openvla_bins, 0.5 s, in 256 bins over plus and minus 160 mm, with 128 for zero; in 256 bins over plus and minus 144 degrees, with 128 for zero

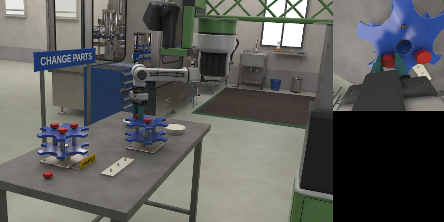R -143 26 1720, -5 97 24, 67 21 -71, 33. Base. Camera 604, 5 -97 -24

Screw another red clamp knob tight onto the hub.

128 128 128 128 128 128 129 128 128 128
